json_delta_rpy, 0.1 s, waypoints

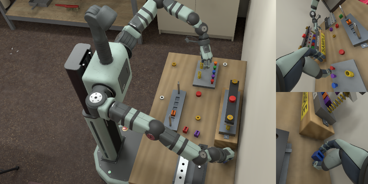R 678 -207 20, 0 0 -100, 68 73 0, 36, tips 13 15 104, 20 64 105, 5 63 105, -9 33 55. L 500 271 164, 0 0 -100, -50 86 0, 35, tips 12 -15 104, 20 -63 105, 5 -63 105, -8 -34 55. Base. Camera 625 -917 1461, -27 56 -78, 95 28 -13

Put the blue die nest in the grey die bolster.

{"right": {"position": {"x": -0.6, "y": -1.3, "z": 0.8}, "rotation": {"roll": 0.1, "pitch": -0.1, "yaw": -0.5}, "grip": 0.29, "thumb": {"thumb_x": 0.0, "thumb_y": 7.0, "thumb_z": 0.0}, "index": {"index_x": 0.0, "index_y": -9.4, "index_z": 0.0}, "middle": {"middle_x": 0.0, "middle_y": -5.0, "middle_z": 0.0}, "ring": {"ring_x": 0.0, "ring_y": 0.0, "ring_z": -0.1}}, "left": {"rotation": {"roll": 0.1, "pitch": -0.3, "yaw": 0.4}, "grip": 0.43, "thumb": {"thumb_x": 0.1, "thumb_y": -0.6, "thumb_z": 0.0}, "index": {"index_x": 0.0, "index_y": 0.5, "index_z": 0.0}, "middle": {"middle_x": 0.0, "middle_y": 0.6, "middle_z": 0.0}, "ring": {"ring_x": 0.0, "ring_y": 0.0, "ring_z": 0.1}}, "base": {"forward": -0.2, "left": 0.4, "turn_left": 0.0}}
